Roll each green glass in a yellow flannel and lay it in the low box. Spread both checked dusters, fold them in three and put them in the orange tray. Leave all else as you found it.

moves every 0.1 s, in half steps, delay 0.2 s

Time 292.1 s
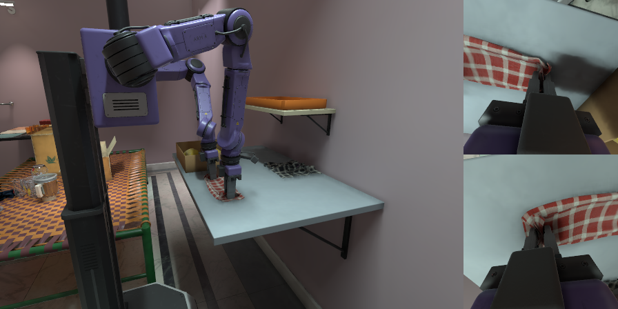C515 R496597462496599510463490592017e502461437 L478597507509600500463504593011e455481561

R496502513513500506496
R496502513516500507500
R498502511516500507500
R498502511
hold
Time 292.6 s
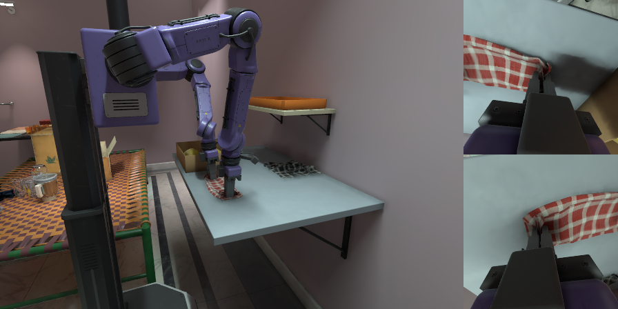C515 R496597464493598517463482591007e507463428 L478597507509600500463503593011e455481561

R499504506504500501500
hold
hold
R500504500
hold
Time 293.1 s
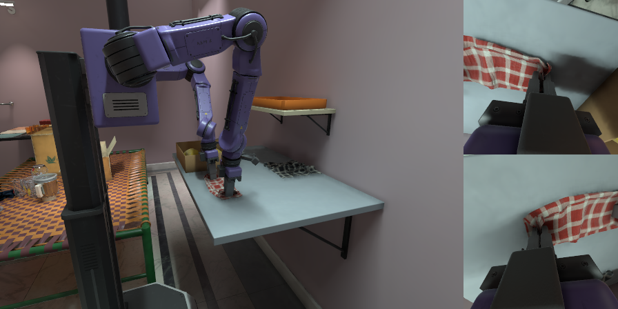C515 R495597465492597521464477590007e509465425 L478597507509600500463504593011e455481561

hold
hold
R503500495498500500500
R504496489496500499500
R507494482489500496500
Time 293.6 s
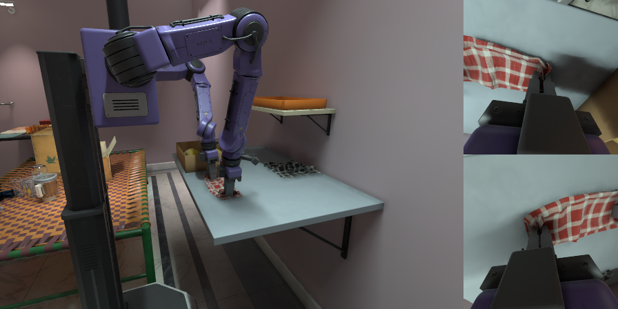C515 R496597465491597521464477590007e509465424 L478597507509600500463503593011e455481561

R508494478485500495500
R509496480482500493500
R509498482484500493517
R507496484489500494500
R509492480491500496527
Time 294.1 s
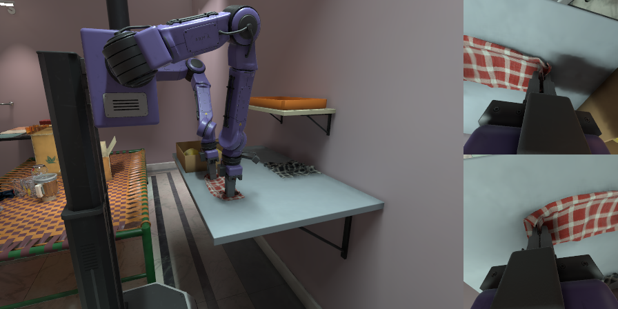C515 R497596461494599513463485592006e505461432 L478597507509600500463503593011e455480561

R507488484
R506486489496500499516e460476546
R503490493
R502496498
R500502498
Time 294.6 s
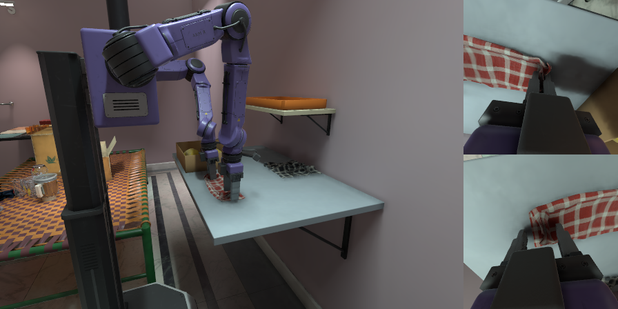C515 R498594458497600508463491592061e499457440 L478597507509600500463503593011e455480561

R500506500
hold
hold
hold
hold
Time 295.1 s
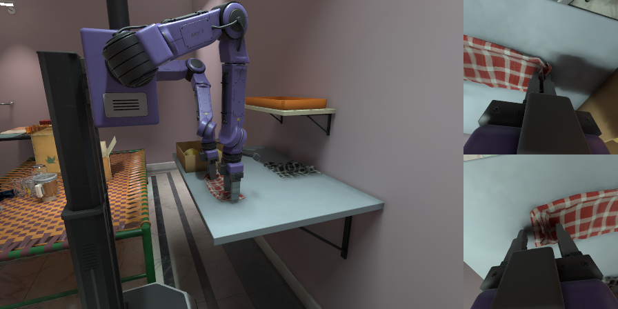C515 R498594458497600508463491593061e497456442 L478597507509600500463503593011e455480561

R498508502500500500496
R499514504e506514501
R499520504e512522498
R501518504e513518494
R500514502e514516489
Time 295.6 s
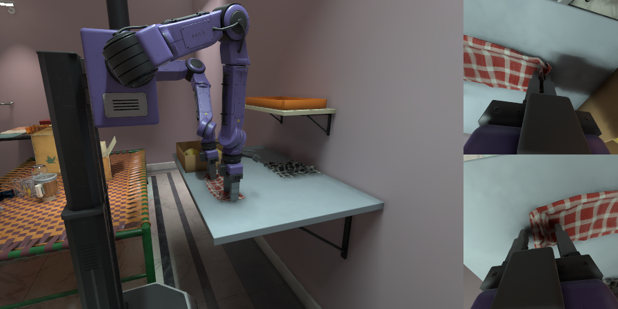C515 R498596459497600508463492592057e498458442 L478597507509600500463503593011e455481561

R500508502e512510488
Re507506493
Re507506493
Re507506493
Re507506493
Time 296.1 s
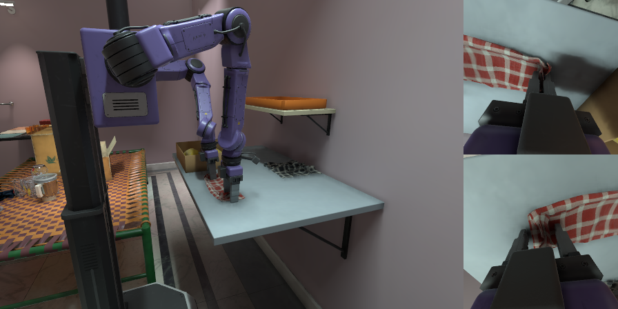C515 R498597459497600507463492593056e499460441 L478597507509600500463504593011e455481561

Re507506493
R500504500500500500500e507506493
Re508506490
hold
hold
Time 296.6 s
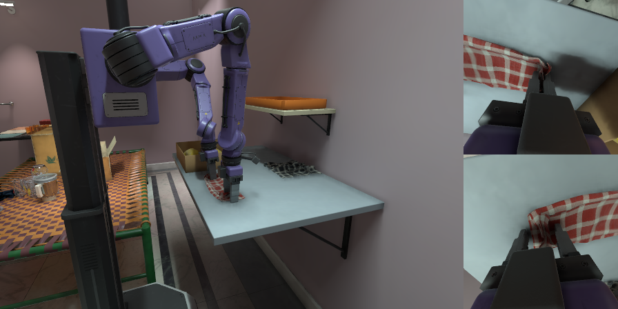C515 R498597459498600507463493593056e499460442 L478597507509600500463504593011e455481561

hold
R499504504502500502493
R497504507502500502486
R496504511
R497504515502500502490
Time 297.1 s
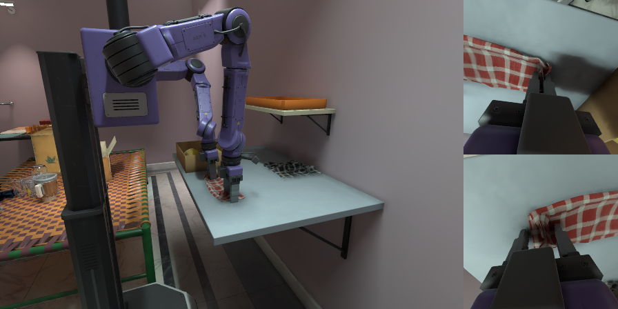C515 R498597459497600507463493593043e500460441 L478597507509600500463503593011e455481561

R495504517505500503490
R497502517507500503493
R497502517
R497502517509500502490
R498502513509500502493
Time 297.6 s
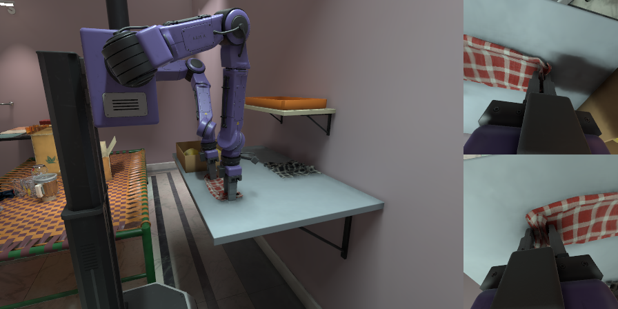C515 R497597461496600509463490592026e500460441 L478597507509600500463504593011e455481561

R498502513509500504490
R498502513511500504500
R498502513509500504493
R497502515509500502493
R496500513
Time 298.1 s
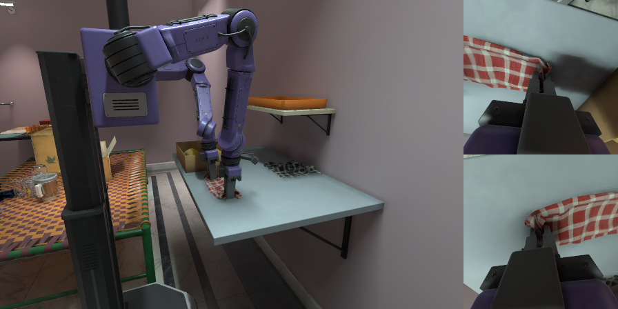C515 R496597463494599515463484592007e505462433 L478597507509600500463503593011e455481561

R498500511
R498500509
hold
hold
hold
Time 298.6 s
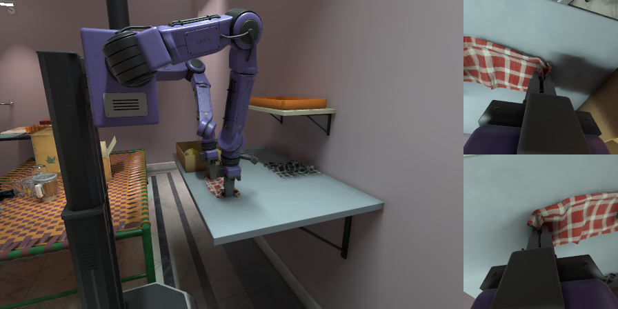C515 R495597465494598517463482591007e506463431 L478597507509600500463503593011e455480561

hold
Re500502500
Re506506489
Re513510473
R502498500e516514466 L500500500
R503494495500500498500e515508463 L500496500500500500500
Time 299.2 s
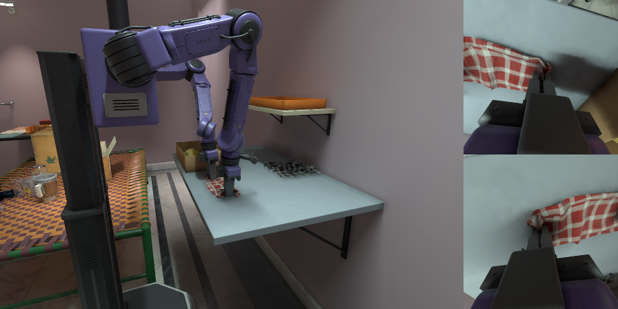C515 R495597465494598517463482591007e507464430 L478597507509600500463504593011e455480561

R505484493499500496500e512496463 L500488502498500500500e492496510
R504472491499500494500e506484466 L501478504498500498500e486488513
R504462491499500494500e497470474 L503466504496500499500e485480519
R503454495499500494500e488458488 L503458506e483470517
R504448497 L505448507496500499500e481464516
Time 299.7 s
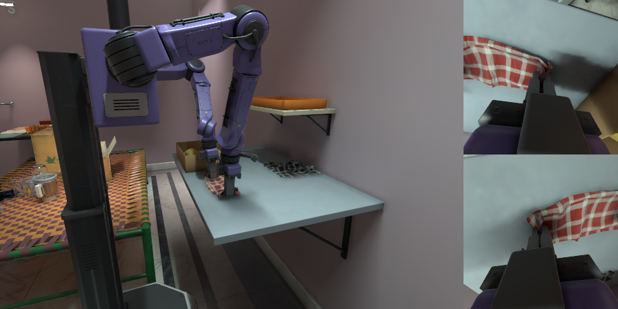C515 R496594464496599516463483591007e509463423 L478594507510600499463505593010e453479563

R506440501499502496500 L505442507e477458518
R511432504 L510432510498500498500
R514426508 L510426512498500498500
R512428510498500498500 L510426512498500498500
R512438510 L510436510
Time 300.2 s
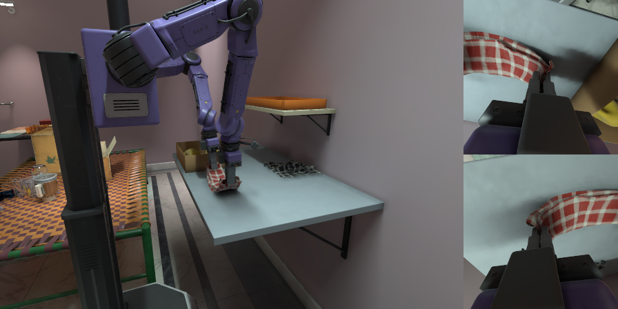C515 R498581464499599516463485592007e503450422 L480582509511599497463507592010e449470567

R507456507 L507454505498500500500
hold
L502490502
hold
hold
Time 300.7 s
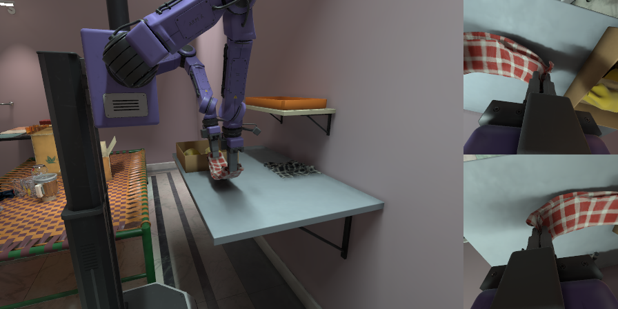C515 R500573465499599515463486592007e501445417 L481573510511599495462508592010e444463569

hold
hold
hold
L500502498
R498510498 L498510498
R493520497 L493522497e507520503
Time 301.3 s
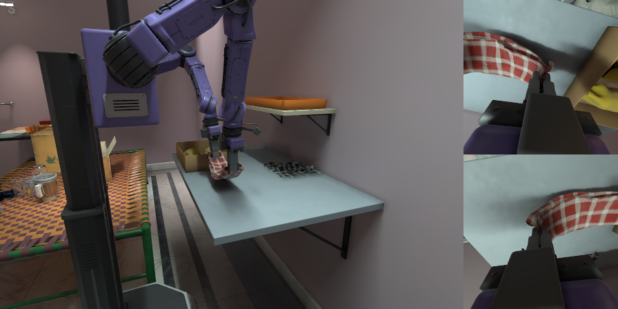C515 R500573465499599515463486592007e501445417 L481573511511599495463508592010e444463569

R491536496 L489538496498500502500
R489548496500500502500 L487550496499500504500
R489556498 L489556496497500505500
R491558498498500502500 L491556498497502505500
R493556497499500504500 L493554497497502505500
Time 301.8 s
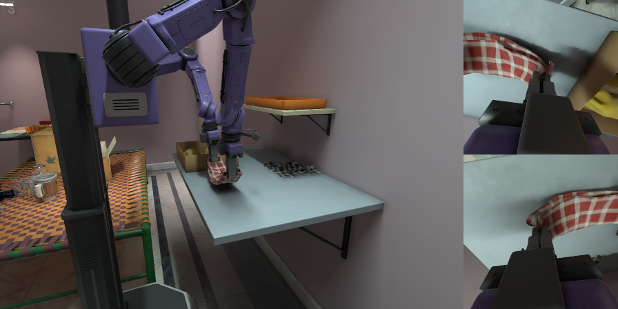C515 R498578465499599515463486592007e501446422 L480579510509599495462508592010e446467569

R496552499e519548515 L495550497497502507500
R498548500501498506500 L496548499497500507500
R500546500501498506500 L498544498498500509500
R502542500e518544499 L500540500e510534498
R502538502e518540497 L502534502
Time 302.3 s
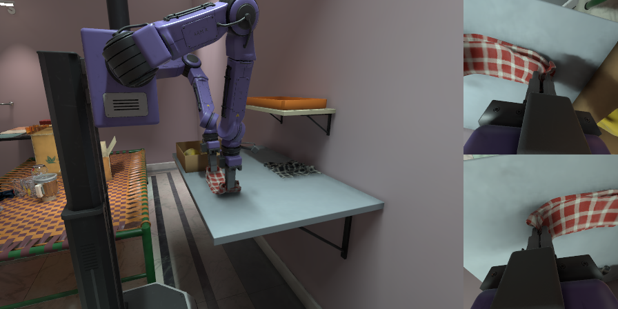C515 R497591465495599515463485592007e504457430 L478590509504600492463509592010e450476567

R502528502e518534487 L504524501
R504520501e516530485 L505516503
Re510518488 L504508501
hold
hold
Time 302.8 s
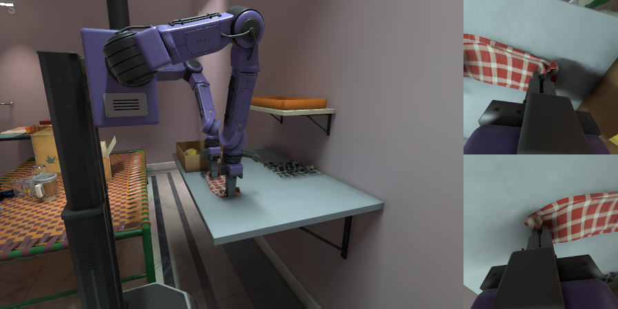C515 R497596465494599515463484591007e507462428 L479595510503600492463508592010e451480566

hold
hold
L499498506500500500516
L498494513500500500536
L497490515502500502500
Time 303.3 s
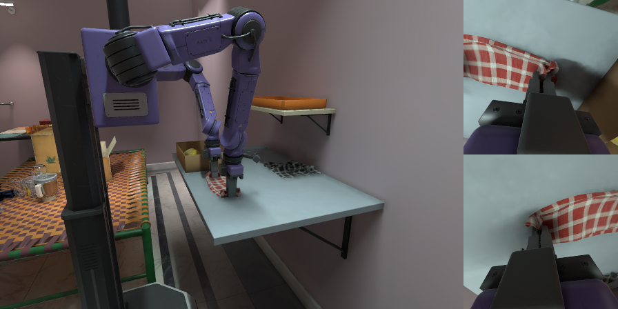C515 R498596465494599515463484591007e508463428 L479596510503600492463508592010e451481566

L497488515502500502514
L496490511
L498498509502500502500
L497508505
L498518502
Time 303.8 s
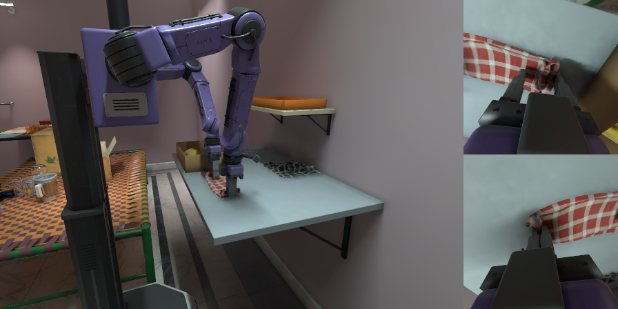C515 R498596465494599515463484591007e508463428 L479594513502600493463507593060e450478568

L500522500
L502520500
L502516500
L500510498
hold
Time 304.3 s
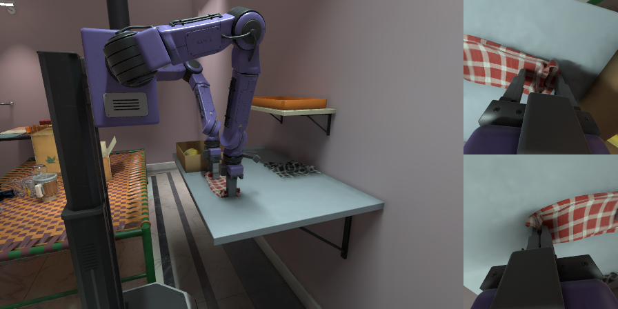C515 R498596465494599515463484591007e508463428 L479597513502600494463506593060e451480567

L500508498500500500491
L501508496
L503508493498500498488
L504506489496500499500
L504506489494500499490
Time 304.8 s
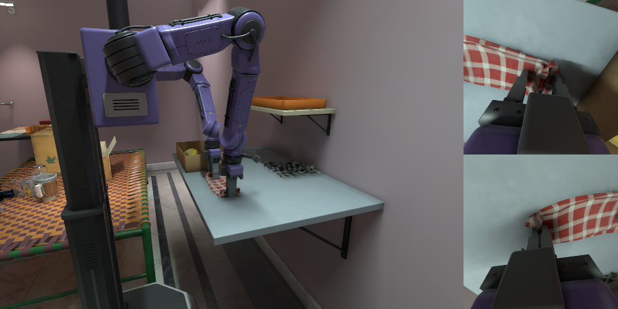C515 R498596465494599515463484591007e508463428 L479597512502600495463505593044e452481565

L504506487494500499493
L504506489493500497494
L504506489493500497500
L504506489493500497490
L506506489493500497500e494514509
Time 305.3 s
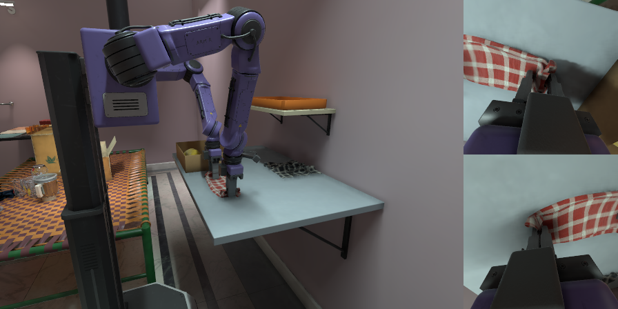C515 R498596465494599515463484591007e508463428 L479597510503600492463508593029e452481566

L506506489491500498490
L506506489489500496500
L504506489487500496493
L504504487489500496493
L504504487493500497495
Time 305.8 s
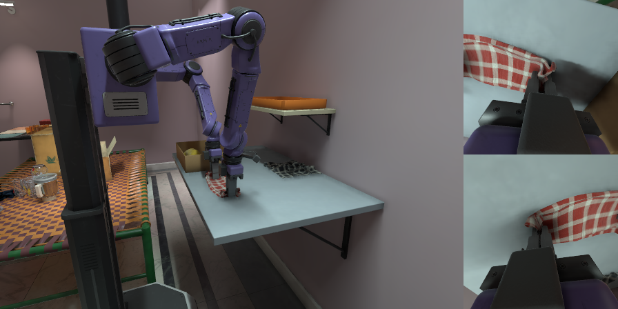C515 R498596465494599515463484592007e508463428 L480597508505599487463514592010e450483567

L504504489496500499495
hold
L503504495
hold
hold
